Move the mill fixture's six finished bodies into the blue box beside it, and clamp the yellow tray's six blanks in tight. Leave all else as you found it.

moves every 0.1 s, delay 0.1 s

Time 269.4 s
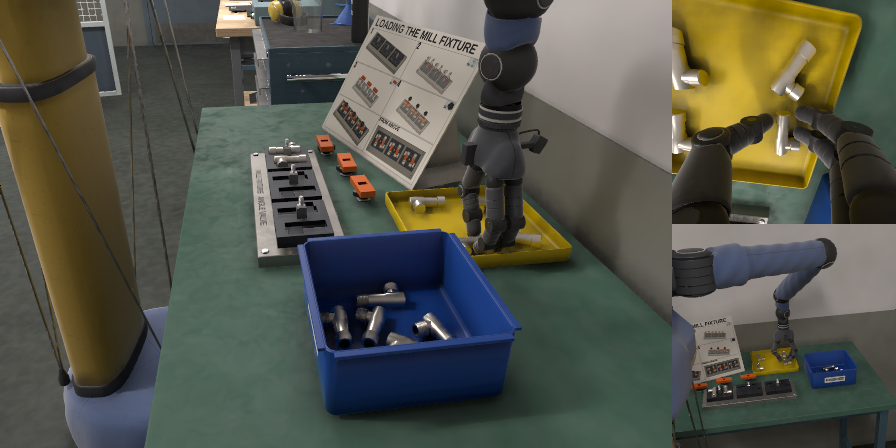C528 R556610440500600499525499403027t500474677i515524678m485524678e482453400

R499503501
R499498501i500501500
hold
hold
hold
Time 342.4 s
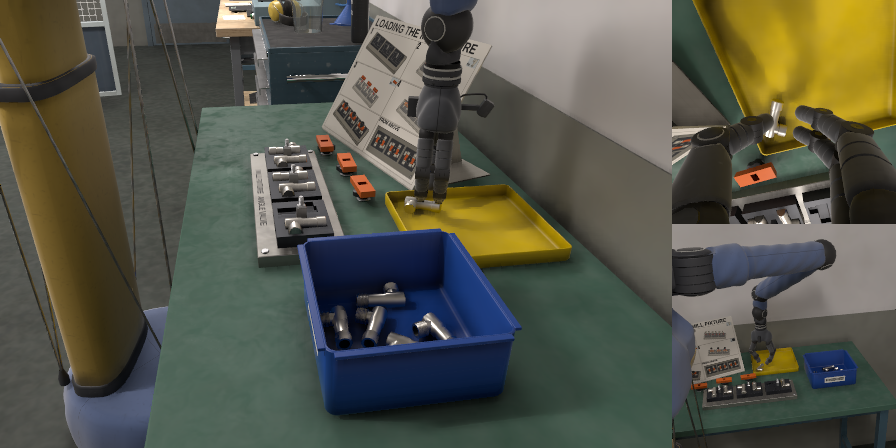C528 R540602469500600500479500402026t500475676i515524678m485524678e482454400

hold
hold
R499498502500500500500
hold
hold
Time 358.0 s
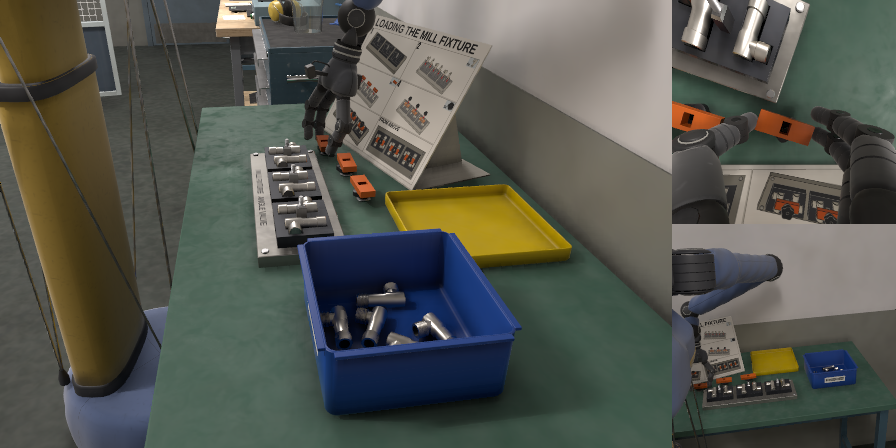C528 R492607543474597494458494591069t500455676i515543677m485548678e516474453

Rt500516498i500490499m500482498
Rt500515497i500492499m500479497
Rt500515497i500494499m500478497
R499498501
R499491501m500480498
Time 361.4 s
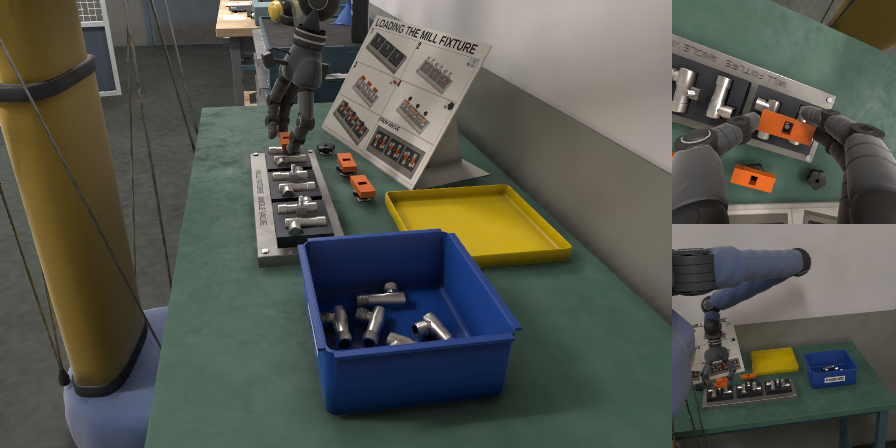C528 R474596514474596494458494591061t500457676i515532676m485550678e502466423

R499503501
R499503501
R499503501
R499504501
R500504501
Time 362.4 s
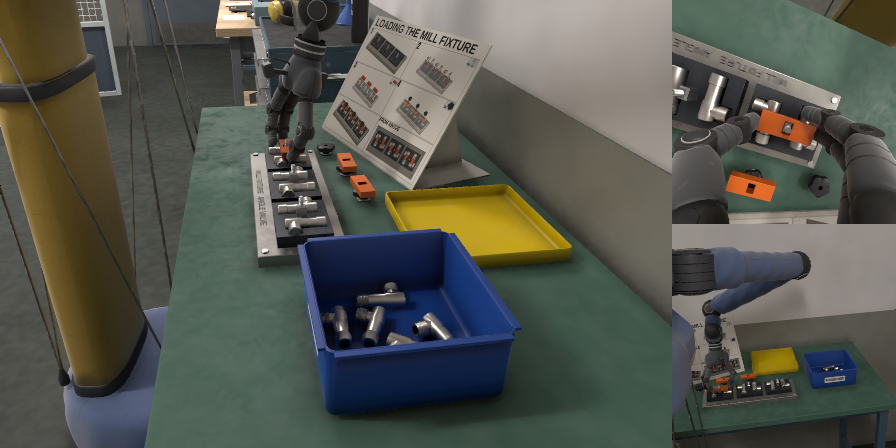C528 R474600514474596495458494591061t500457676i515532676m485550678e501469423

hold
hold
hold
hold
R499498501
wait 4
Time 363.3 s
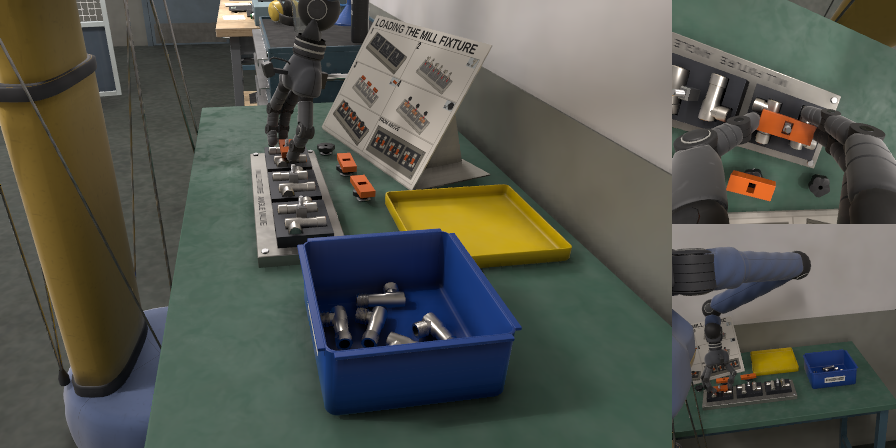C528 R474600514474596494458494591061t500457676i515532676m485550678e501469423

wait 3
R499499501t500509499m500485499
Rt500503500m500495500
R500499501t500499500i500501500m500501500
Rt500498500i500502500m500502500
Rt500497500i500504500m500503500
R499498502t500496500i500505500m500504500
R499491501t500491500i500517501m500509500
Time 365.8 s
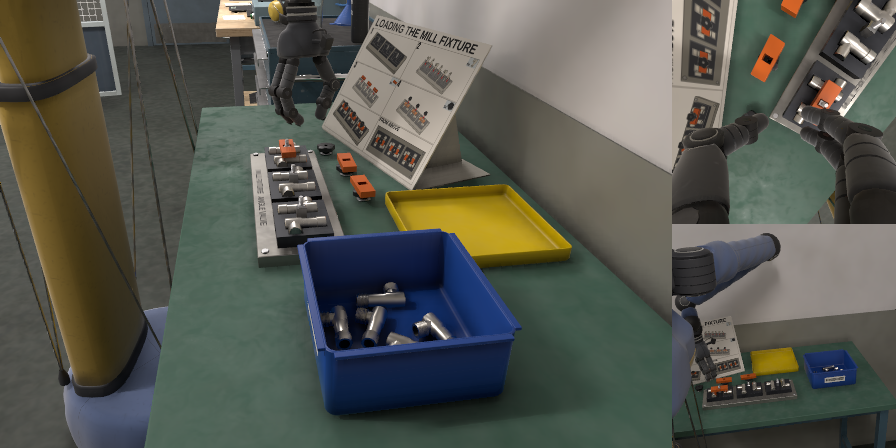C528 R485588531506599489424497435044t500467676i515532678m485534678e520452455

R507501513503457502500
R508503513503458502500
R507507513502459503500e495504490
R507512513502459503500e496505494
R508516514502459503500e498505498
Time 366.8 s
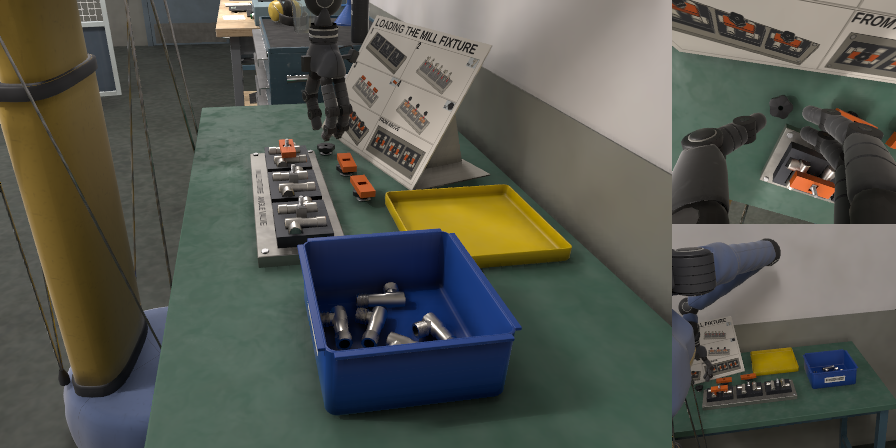C528 R493600543501600499552499415047t500465677i515534678m485534679e520458455

R500502503501494500500
hold
hold
hold
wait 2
R500507503499502500500
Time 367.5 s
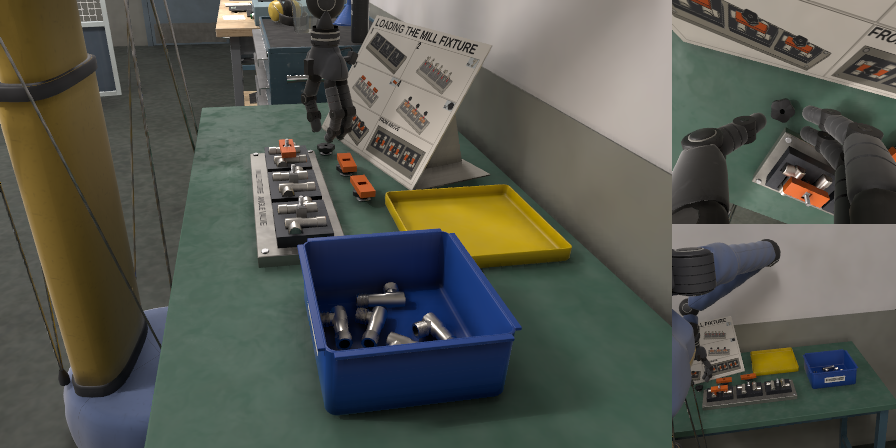C528 R493601544500600500559500419047t500465677i515534678m485534679e520458455

R501516505499504500500
R500519505
R499517502500501500500
R499512501
R499507501t500504500i500495500m500495500
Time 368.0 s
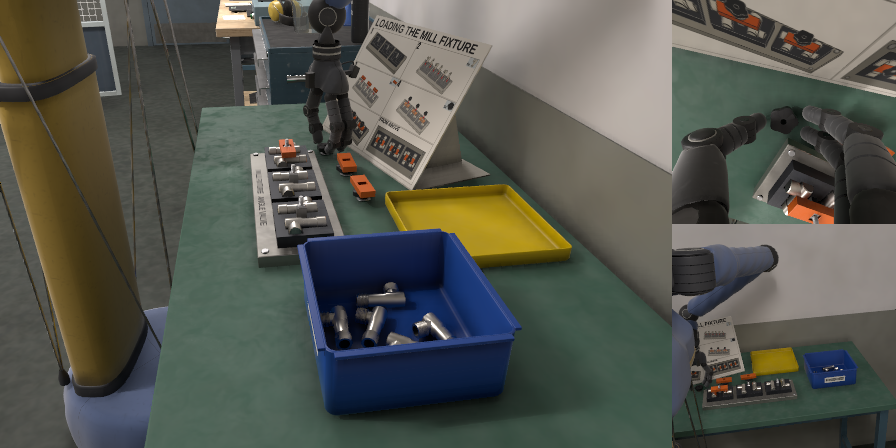C528 R494609545500600499556500417047t500465677i515534678m485534679e520464458

Rt500512500i500487500m500487500
Rt500506500i500496500m500496500
Rt500506498i500495498m500494498
R499499501t500512496i500491497m500490497
Rt500518493i500485495m500484495
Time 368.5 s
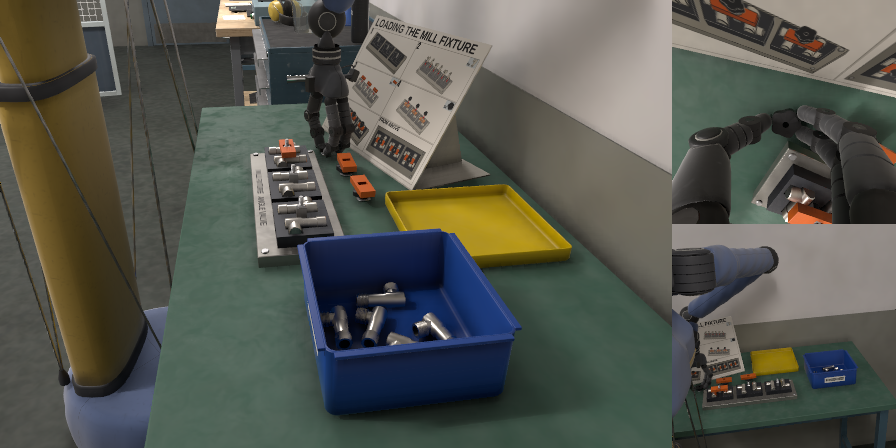C528 R494610545500600500556500417031t500473676i515526678m485527678e520466458

Rt500518494
Rt500518493i500486496m500484495
hold
R499497501
R499491501t500518494e501491498
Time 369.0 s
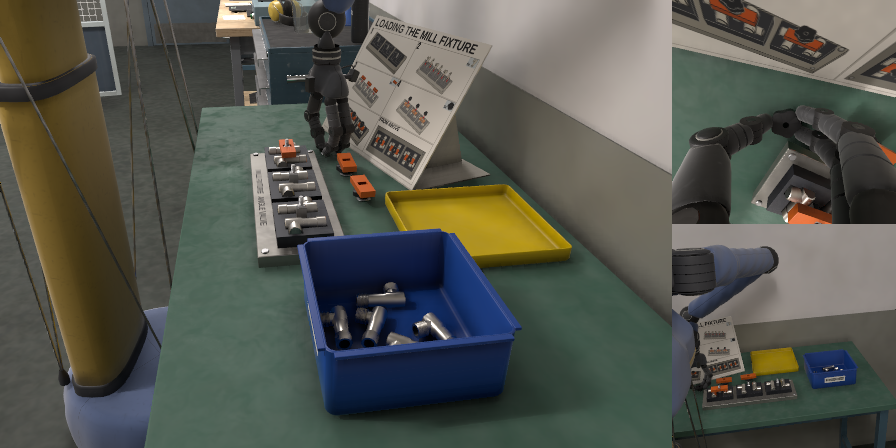C528 R494610545500600500556500417028t500474676i515524678m485526678e520466458

R498483500500499500500
R494477494500495500500
R489473486500490500500
R484469477500483500500
R480468470500478500500e483487458
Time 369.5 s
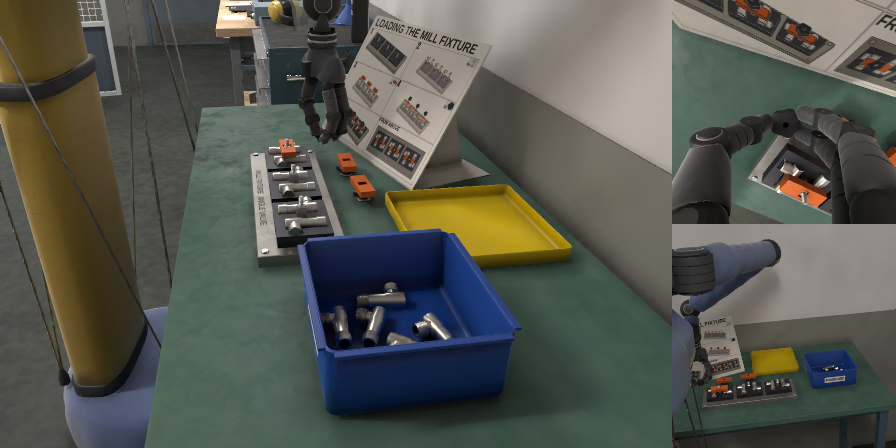C528 R491600541500600500564500423028t500474676i515524678m485526678e520458454

R476472465499475500500e479494453
R474479463499474501500e479492454
R476487465500475501500e478490460
R478495468500477500500e474503458
R483498477499482500500e474517461
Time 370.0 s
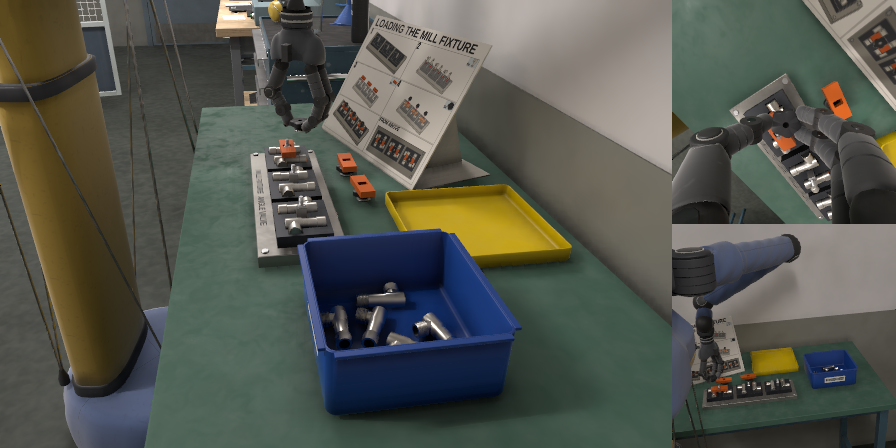C528 R479589522500600501591500459028t500474676i515524678m485526678e510452434

R487499484499488501500e479514471
R493499492499494500500
R496500496499497500500
hold
hold
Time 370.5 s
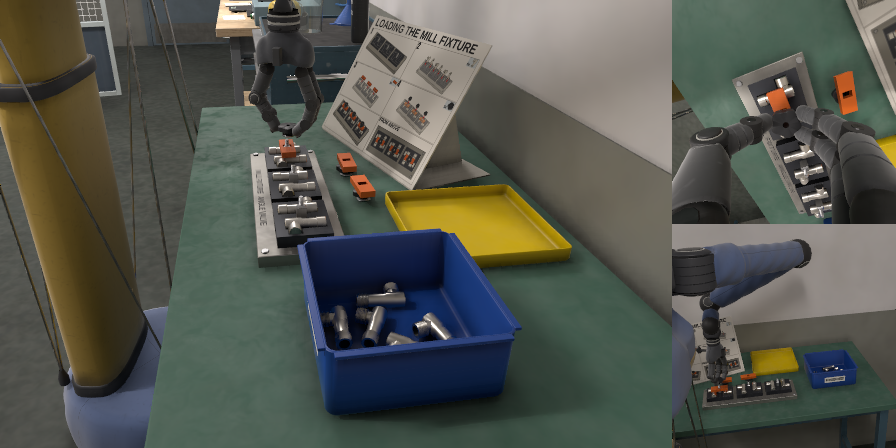C528 R475589515500600500597500475028t500474676i515524678m485526678e503457423

hold
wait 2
R498500501
R497502502500499500500
R496503502
R497503502
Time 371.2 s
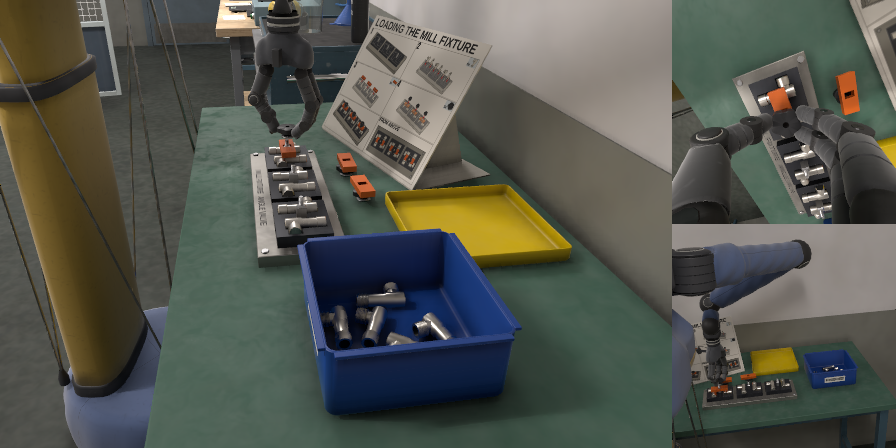C528 R474590515500600500597500475028t500474676i515524678m485526678e503457423

R498504502
R498504502
R499504501
R499504501
R499504501
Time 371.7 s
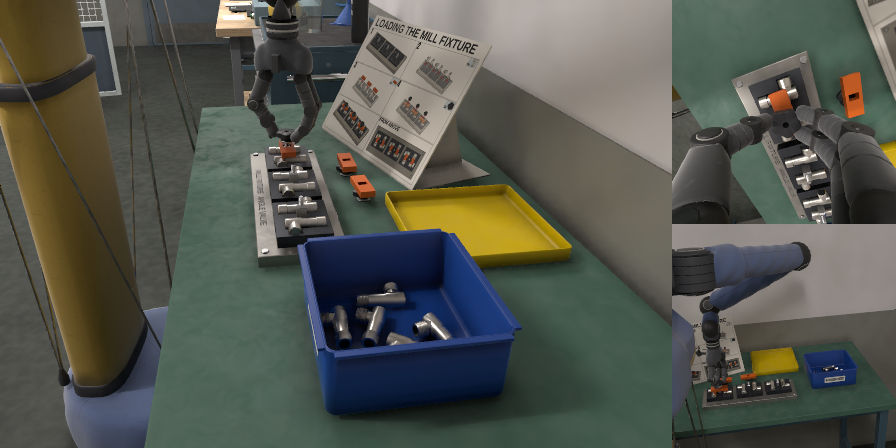C528 R474593516500600500597500475028t500474676i515524678m485526678e503459423

R499504501
hold
R499498501
hold
hold
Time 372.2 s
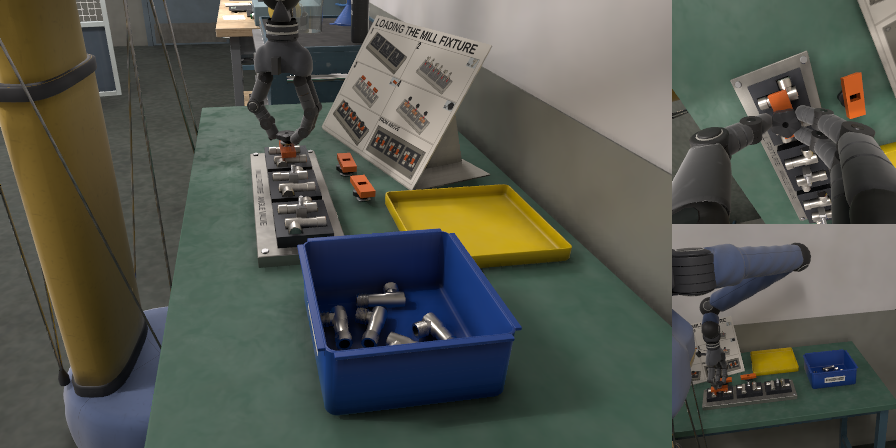C528 R474593516500600500597500475028t500474676i515524678m485525678e502460423

R499499501
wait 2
R499499500500509499500
R499499500500519499500
R499499501500530500500
R499499501500539500500e495502493
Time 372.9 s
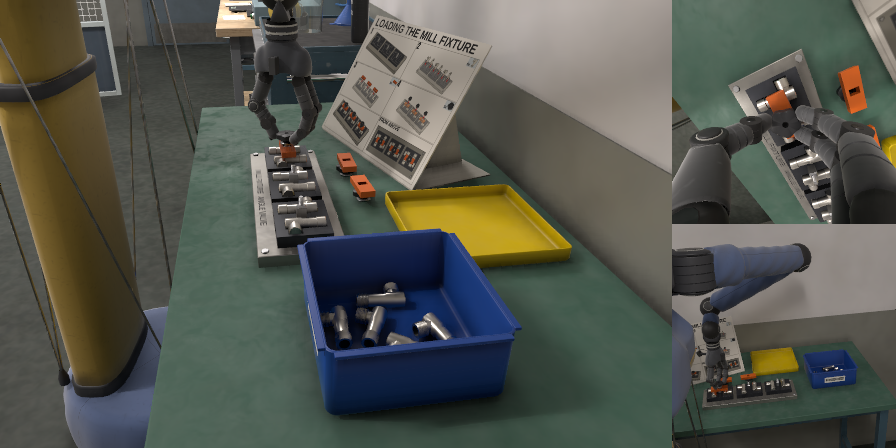C528 R474593516501600500593499463028t500474676i515524678m485525678e502461423

R499499500500545500500
R498499500500548500500
R498499500500549500500e494503493
R498499500500550500500
R498499500500550501500
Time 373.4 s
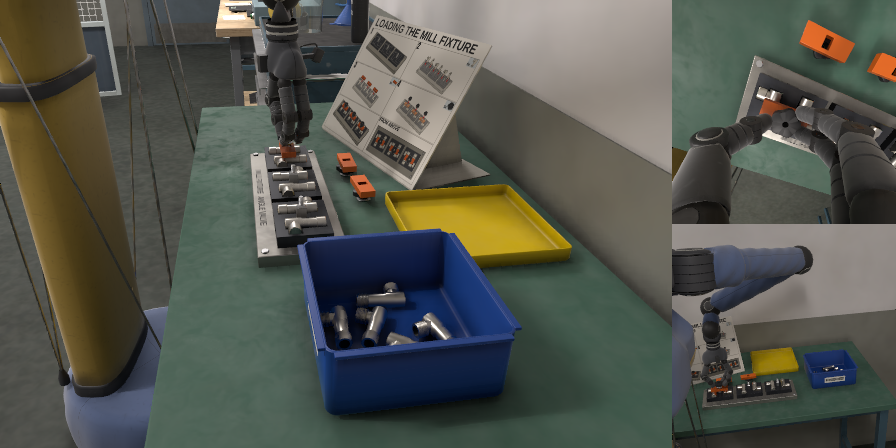C528 R474594516501600500538500408028t500474676i515524678m485525678e501463421

R497499500500549501500e494503494
R497499500499549500500
R497499501499549500500
R496500501500550501500
R496499501500550501500e493503493
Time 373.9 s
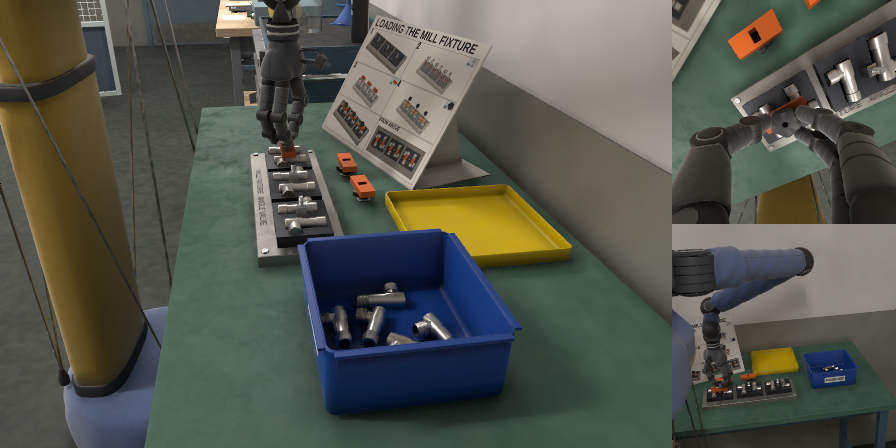C528 R474594516501600500451500413028t500473676i515524678m485525678e500465420

R496499501499549500500e497502495
R496500502499549500500e497504496
R496499502500549501500e494504495
R496499502500550501500i500488497m500487496e495502494
R496500502500550500500e495504495
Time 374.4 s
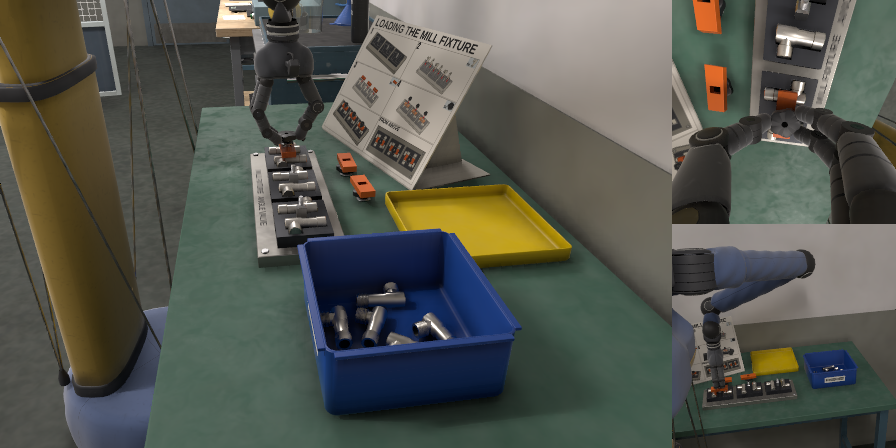C528 R474594515500600500401501485028t500473676i515523677m485524678e498467419

R496499502500549500500e494505495
R497499502500549501500e493505494
R497500503500549501500
R497500503500549501500e495503495
R497500503500550500500
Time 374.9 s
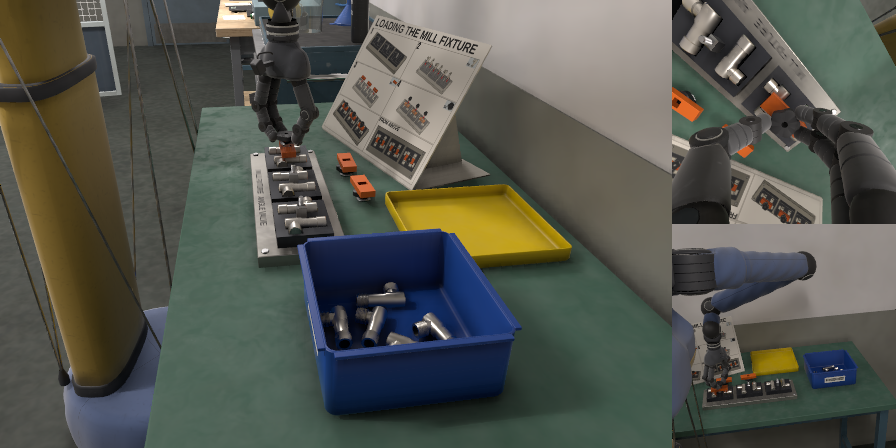C528 R474594515500600500427500568028t500473676i515523678m485524678e497469418

R497500503500550500500
R498499503500550500500e494504493
R498500503500549500500
R498500503500549500500e495503493
R498499502500550500500
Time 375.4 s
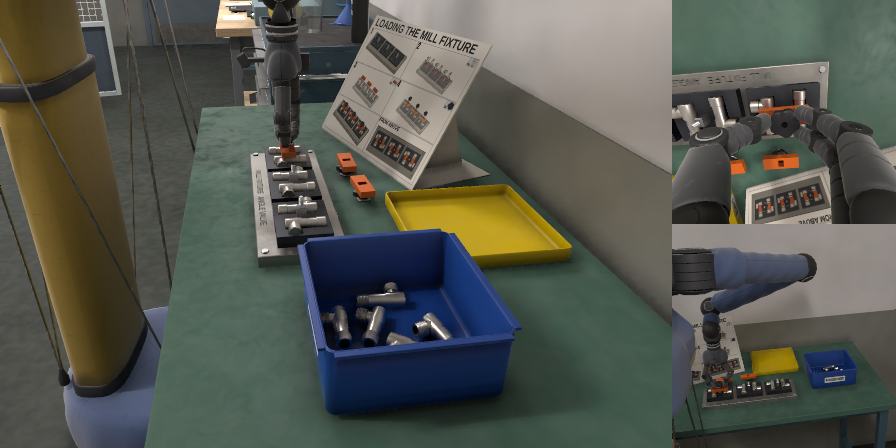C528 R474594515501600500508500600028t500473676i515523678m485524678e496471418

R498500502500550500500
R499500502500549500500e494503493
R499499502500547500500
R499500502500543500500
R499500502500536500500t500511496i500494498m500493498e495501493
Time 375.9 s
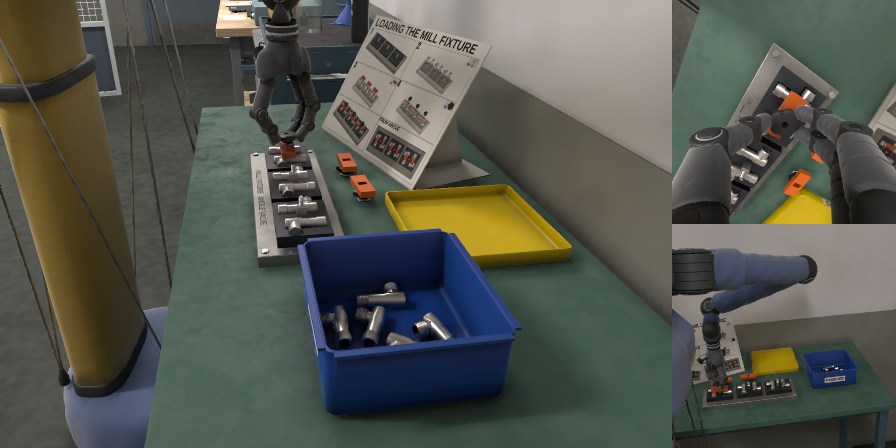C528 R474594515500600500583500556028t500473676i515523678m485525678e495472417

R499500501500525500500t500501500i500499500m500499500
R499499501500512500500t500499500i500501500m500501500
R500499500500500500500t500497500i500502500m500502500
R500499500500486500500t500497500i500503500m500503500
R500499500500472500500t500495500i500508500m500506500
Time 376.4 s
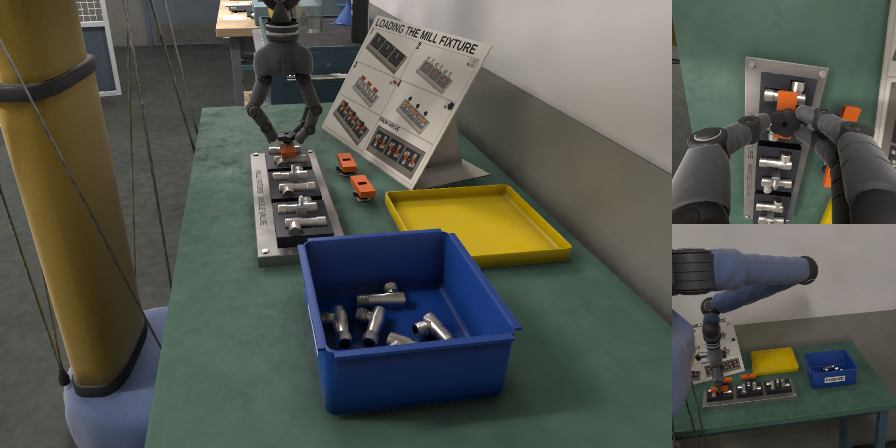C528 R474594515500600500597500523033t500470677i515525678m485526678e494473416

R499499501500462500500m500505500e499496497
R499499501500456499500t500498500
R499498502500453499500i500501500
R499498502500452500500e499495497
R499499501500452500500
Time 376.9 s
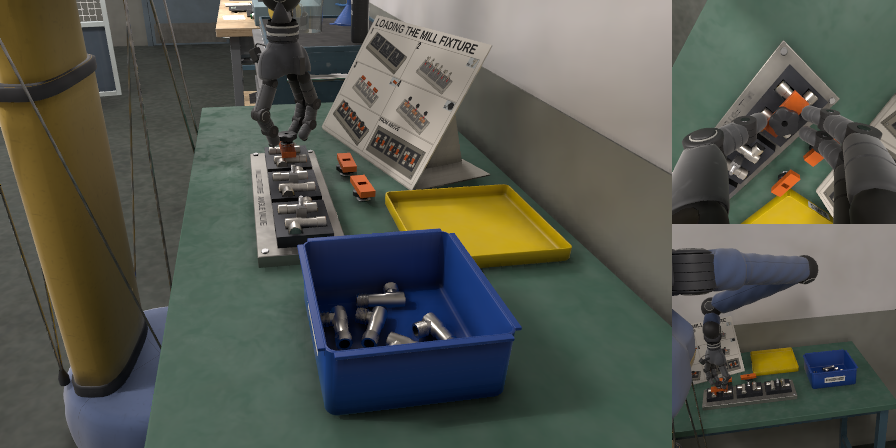C528 R474594515500600500561500579044t500466677i515532678m485532678e495472416

R499499501500452500500e499495497
R498499501500452500500
R499499501500452500500
R499499501500452500500e499495497
R499499501500452500500
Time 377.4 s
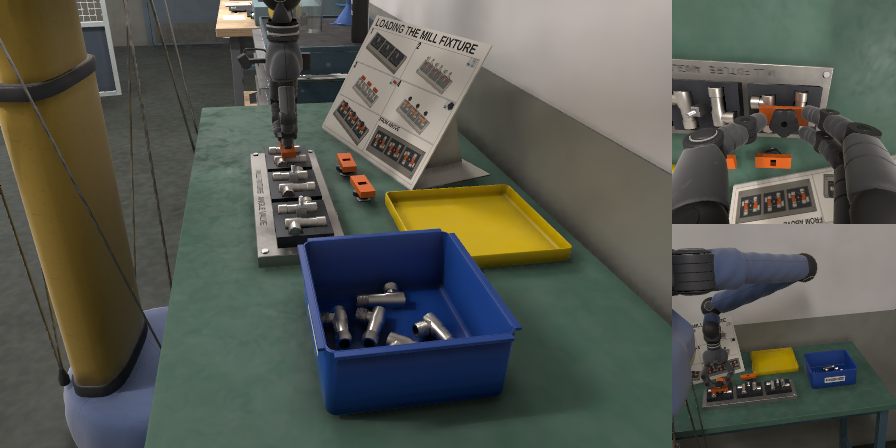C528 R474594515500600500477500597044t500466677i515532678m485532678e496470417

R499498501500452499500
R499499501500453500500e499496497
R499499501500452500500
R499499501500452500500e499495497
R498499501500452500500
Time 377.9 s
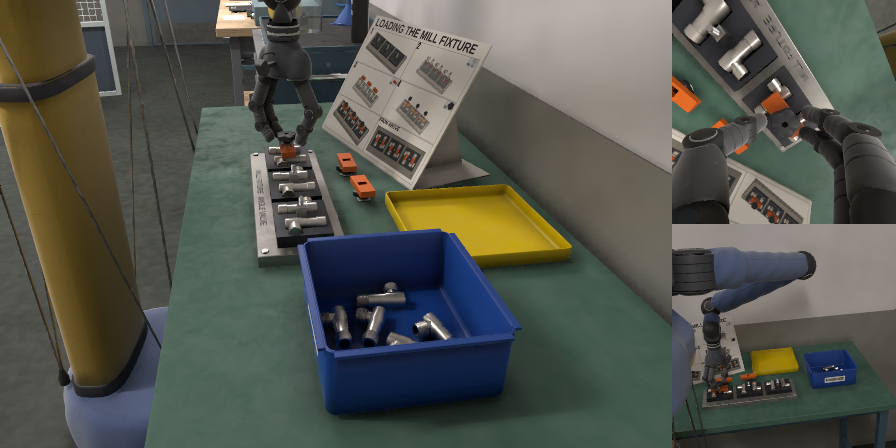C528 R474594515500600500410500545044t500466677i515532678m485532678e497468418

R499498502500452500500e500495497
R499499501500452500500
R499499501500452499500e499496496
R499499501501452499500
R499498501500452500500e498496495
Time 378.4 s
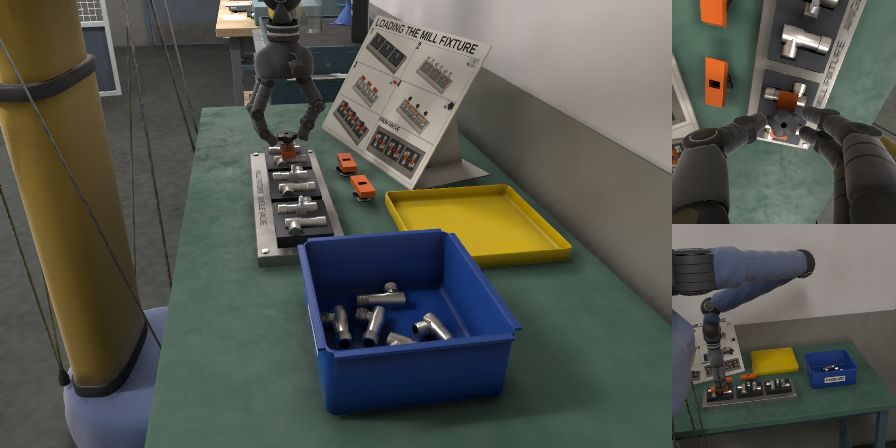C528 R474594515500600500409500459044t500466677i515532678m485532678e498466419

R499498501500453500500e499495499
R499499502500453500500
R499499502500452500500e499496496
R499499501500452500500
R499499500500452500500e498496497
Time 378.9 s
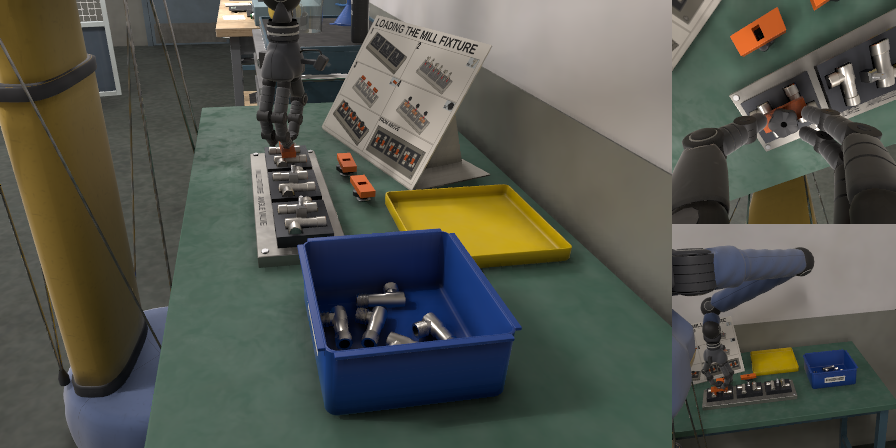C528 R474594515500600500473500404044t500466677i515532678m485532678e500464420

R499499500500453500500
R499498501501457500500e497494496
R499499502501463500500t500505500i500494500m500495500
R499499502500473500500t500509500i500493500m500493500
R498499501500483500500t500506499i500495499m500495499
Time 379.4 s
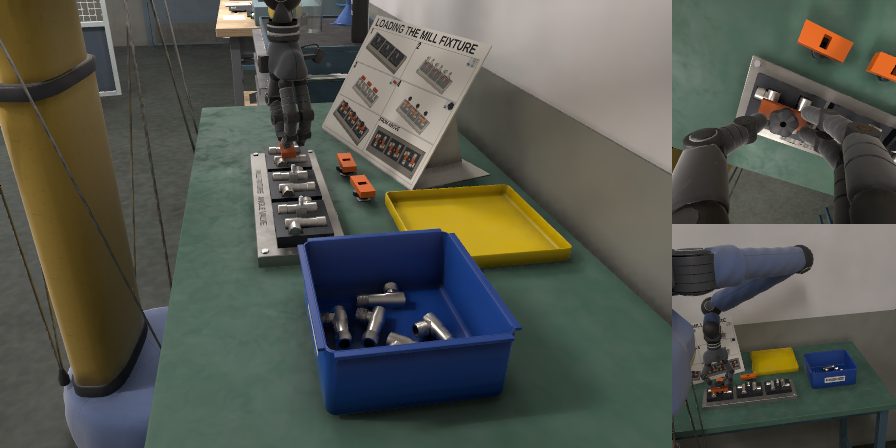C528 R474594515500600500551500414041t500467677i515531678m485531678e500462421

R498499500500492500500t500511496i500492497m500492497
Rt500517493i500488496m500488496
Rt500518493
R499498500t500519494i500488497m500487497
R499498500499503500500
R499498500499510500500
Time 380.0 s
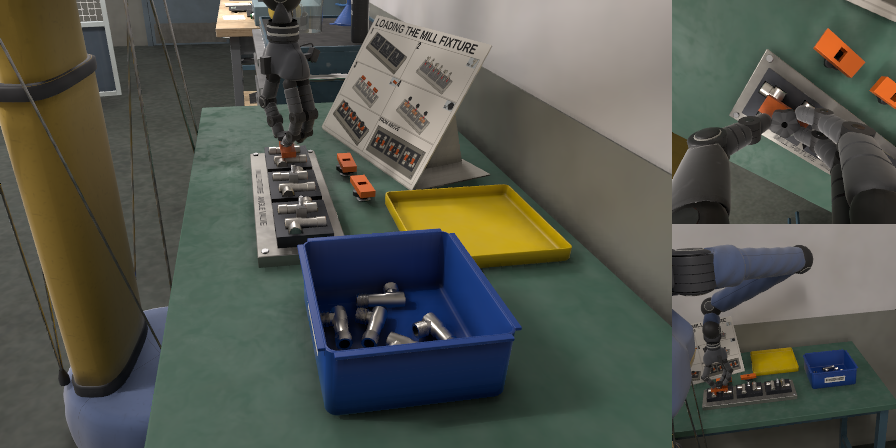C528 R474594516500600500564500424029t500472676i515523677m485525677e501462421

R499498500500519500500m500488496
R499499500500530500500t500519493e494501492
R499499499500539500500
R499498500500545500500e494501494
R499498500499549500500
